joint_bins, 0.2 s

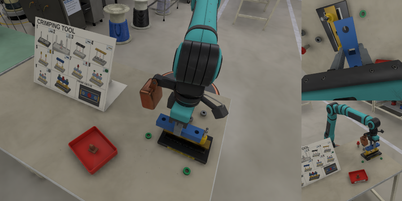R joints -13 14 78 0 88 100, 785 166 143, 0 0 -100, 100 5 0, 35. Base. Camera 1091 219 564, -61 -31 -73, -48 88 3

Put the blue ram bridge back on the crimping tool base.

123 121 135 128 128 133 59 128 128 128
